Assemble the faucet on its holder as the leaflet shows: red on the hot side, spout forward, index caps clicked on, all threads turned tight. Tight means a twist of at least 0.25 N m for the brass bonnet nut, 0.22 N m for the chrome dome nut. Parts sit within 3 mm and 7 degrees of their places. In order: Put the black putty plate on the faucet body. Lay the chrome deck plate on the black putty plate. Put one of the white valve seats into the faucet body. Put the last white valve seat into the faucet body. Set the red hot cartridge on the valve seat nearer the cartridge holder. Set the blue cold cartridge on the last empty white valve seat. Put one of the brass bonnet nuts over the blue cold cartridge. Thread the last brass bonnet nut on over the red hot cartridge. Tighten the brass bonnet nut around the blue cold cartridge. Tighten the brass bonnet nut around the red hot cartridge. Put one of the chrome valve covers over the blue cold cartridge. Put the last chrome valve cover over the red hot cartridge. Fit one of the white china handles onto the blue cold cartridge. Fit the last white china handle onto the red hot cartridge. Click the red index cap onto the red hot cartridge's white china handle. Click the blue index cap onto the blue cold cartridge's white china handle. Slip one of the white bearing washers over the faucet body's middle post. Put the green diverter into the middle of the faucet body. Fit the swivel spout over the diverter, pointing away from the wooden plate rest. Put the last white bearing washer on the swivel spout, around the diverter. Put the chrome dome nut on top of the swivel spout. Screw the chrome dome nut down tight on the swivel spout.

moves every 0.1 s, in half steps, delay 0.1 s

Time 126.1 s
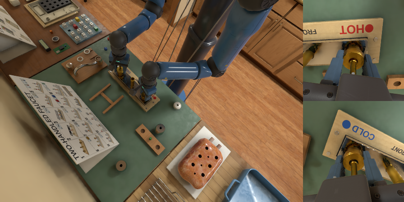C565 R483693377500600500599500484039e524643446 L519692341500600500550500413044e596642360

L499498502
hold
hold
hold
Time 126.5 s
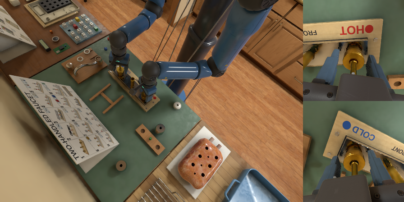C565 R483693377500600500599500483056e524643446 L519692341500600500549500413055e596642360

L500500500500500500492
hold
hold
hold
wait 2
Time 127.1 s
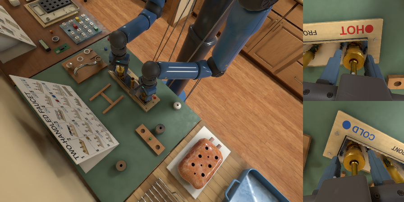C565 R483693377500600500599500483056e524643446 L519692341500600500549500413047e596642359

L500500500500474500500
L500500500500428500500
L500500500500396500500
L500498500500386500500
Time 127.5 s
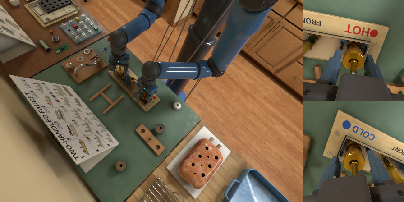C565 R483693377500600500599500483056e524643446 L519692341500600500583500444047e596642359

L500498500500412500481
L500500500500458500500
hold
hold
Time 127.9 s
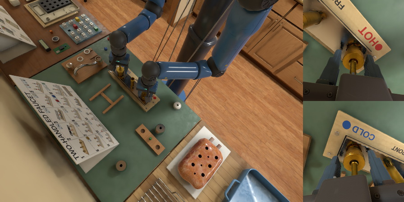C565 R483693377500600500599500483056e524643446 L519692341500600500598500482039e596642359

L500498500500500500500
hold
L500500500500518500500
L500500500500550500500
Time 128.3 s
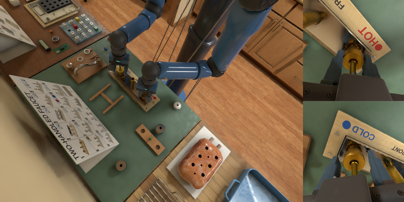C565 R483693377500600500599500483056e524643446 L519692341500600500597500477040e596642360

L500500500500574500500
L500500500500582500500
L500500500500564500500
L500500500500532500500
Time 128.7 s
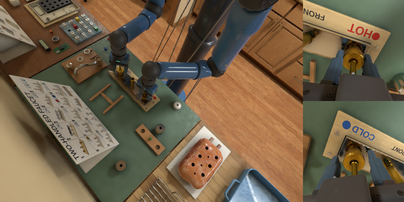C565 R483693377500600500599500483056e524643446 L519692341500600500573500432040e596642360

hold
hold
L499500502500510500500
L499500502500518500500
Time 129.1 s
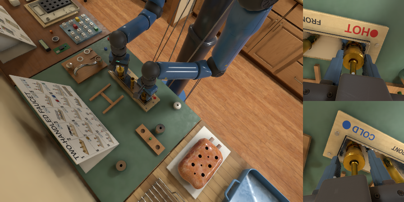C565 R483693377500600500599500483056e524643446 L519692341500600500569500427040e596642359

L500500500500514500500
hold
hold
L500500500500510500500
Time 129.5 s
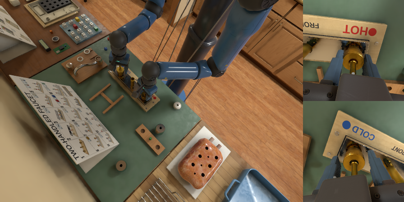C565 R483693377500600500599500483056e524643446 L519692341500600500564500423040e596642360

L500500500500518500500
L500500500500514500500
hold
hold
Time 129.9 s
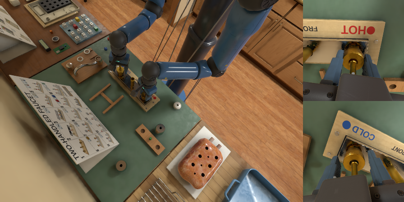C565 R483693377500600500599500483056e524643446 L519692341500600500557500418039e596642360

L500498500500510500500
L500498500500518500500
L500500500500516500500
hold
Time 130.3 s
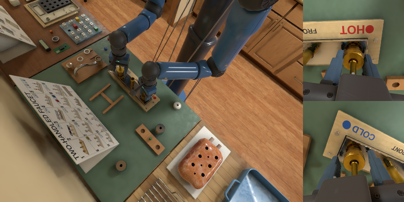C565 R483693377500600500599500483056e524643446 L519692341500600500550500414040e596642360

hold
L500500500500502500517
hold
hold
hold
